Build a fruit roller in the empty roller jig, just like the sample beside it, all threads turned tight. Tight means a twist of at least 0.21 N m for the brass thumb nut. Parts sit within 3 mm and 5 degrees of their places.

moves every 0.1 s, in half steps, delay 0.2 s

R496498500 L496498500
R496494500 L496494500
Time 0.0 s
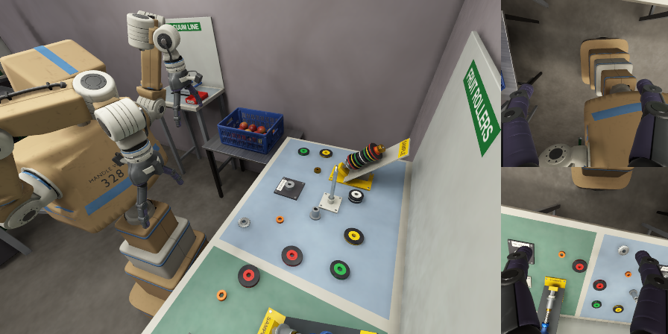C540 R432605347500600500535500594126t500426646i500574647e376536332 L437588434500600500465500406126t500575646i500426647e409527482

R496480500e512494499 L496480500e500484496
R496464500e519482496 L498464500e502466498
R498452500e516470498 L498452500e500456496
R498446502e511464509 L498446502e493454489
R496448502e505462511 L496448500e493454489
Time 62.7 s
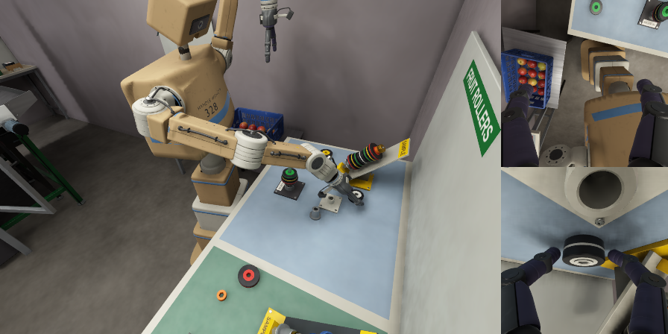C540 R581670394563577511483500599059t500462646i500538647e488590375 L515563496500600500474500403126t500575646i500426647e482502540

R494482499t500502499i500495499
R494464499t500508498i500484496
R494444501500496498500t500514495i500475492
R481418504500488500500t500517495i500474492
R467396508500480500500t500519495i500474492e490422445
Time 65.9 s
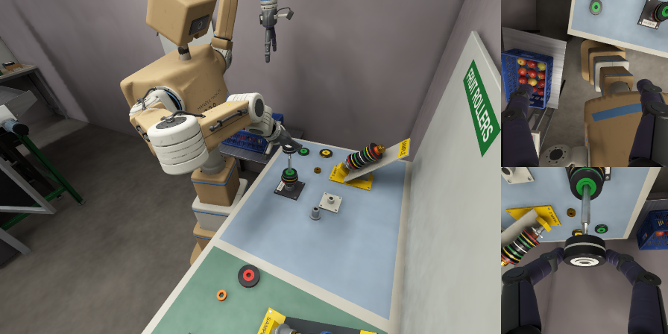C540 R522620413541577550423500563046t500469646i500531647e460556336 L515563495500600500474500403126t500575646i500426647e482502540

R500516502500500502500
R500526502498500502500
R500532502498500502500
R498528502
R498520502
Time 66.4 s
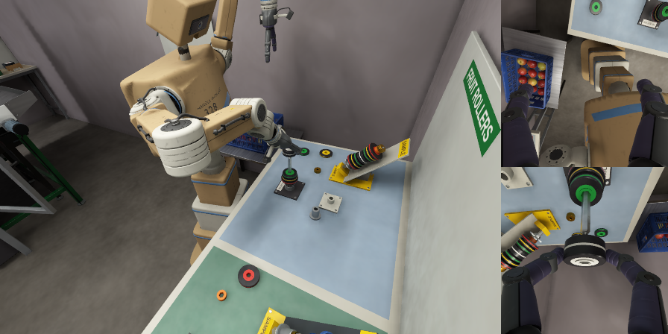C540 R522624413540578549423500563046t500469646i500531647e461558336 L515563495500600500474500403126t500575646i500426647e482502540

R498522502
R496532502
R498544502
R500554502e510534503
R498558500e509532505
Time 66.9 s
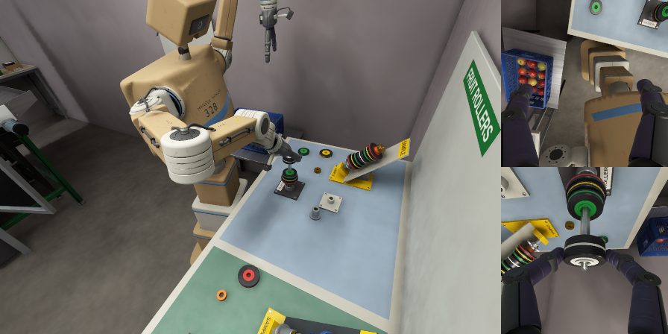C540 R522633413539578549423500563046t500469646i500531647e463563337 L515563495500600500474500403126t500575646i500426647e482502540

R496552500
R498536502
R498512502
hold
hold
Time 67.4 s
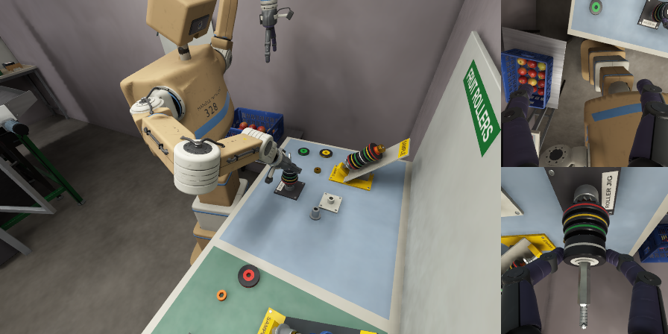C540 R522646414539578549422499563046t500469646i500531647e464571337 L515563495500600500474500403126t500575646i500426647e482502540

R498498502
Rt500509498i500486497
R498496502t500499500i500499500
R498492502t500498500i500502500
R498486502t500496500i500504500
R493476495t500494500i500506500
R482464482i500506500
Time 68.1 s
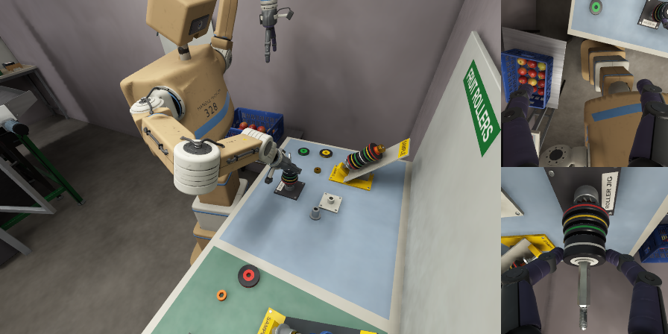C540 R522646413539578549423500563050t500467646i500533647e464571337 L515563495500600500474500403126t500575646i500426647e482502540

R473462459498502502500i500503500
R465466436493508505500t500499500
R463480417489516509500
R464500407486520513500e450480478
R467516402484522516500
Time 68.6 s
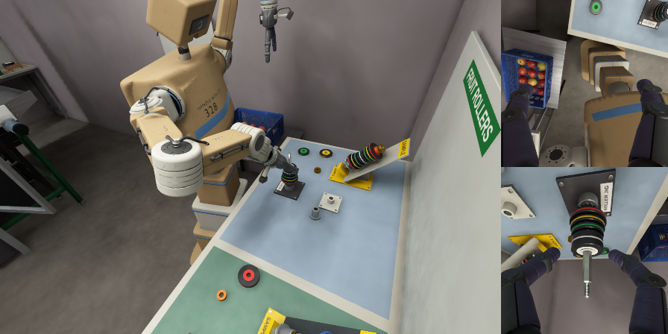C540 R517638405540579546424500566061t500461646i500538647e455566332 L515563495500600500474500403126t500575646i500426647e482502540

R471522402484524518500
R473526404484526518500
R473526402484524518500
R476526411488520515500
R480522427491514511500
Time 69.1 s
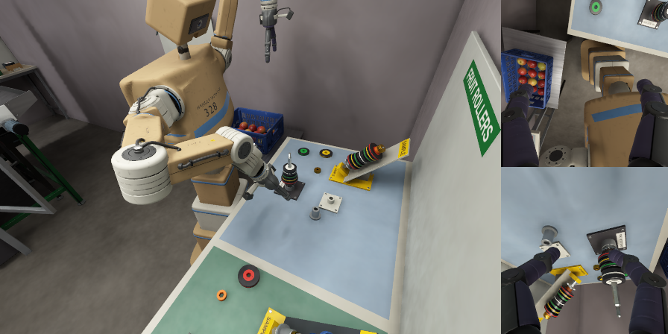C540 R508642378536589527440499580061t500461646i500538647e442563327 L515563495500600500474500403126t500575646i500426647e483502541

R484516448493508507500
R490508467
R494502483
hold
hold
